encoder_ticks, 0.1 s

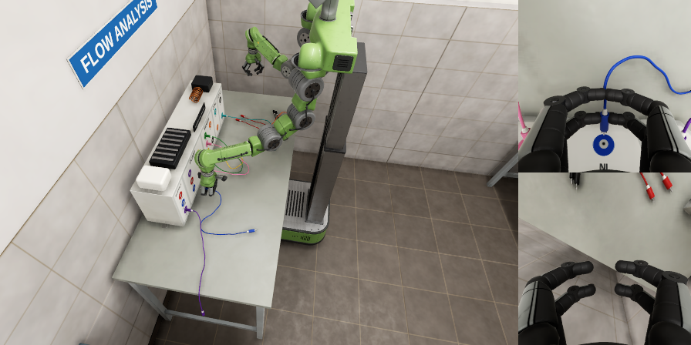R joints 32 -20 78 55 119 149 54, 421 -412 199, 0 0 -100, 84 54 0, 27, tips 18 -22 130, 18 22 130, -18 21 130, -18 -21 130. L joints 32 1 47 46 145 112 22, 482 439 59, 4 0 -100, -1 100 0, 0, tips 18 5 130, 18 -4 131, -18 -11 129, -18 11 129. Torso joints 844. Base. Camera 90 1252 1284, 11 -62 -78, -98 -18 0
2417,1826,2931,2677,3404,3743,2664,27,18,-22,130,18,22,130,-18,21,130,-18,-21,130,2411,2060,2578,2575,3694,3326,2298,0,18,5,130,18,-4,131,-18,-11,129,-18,11,129,844,0,0,2048

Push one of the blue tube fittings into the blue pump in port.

2418,1823,2932,2678,3404,3744,2662,27,18,-21,130,18,21,130,-18,22,130,-18,-21,131,2409,2077,2558,2567,3710,3302,2311,0,18,-20,105,18,33,89,-18,25,95,-18,-25,95,845,0,0,2048
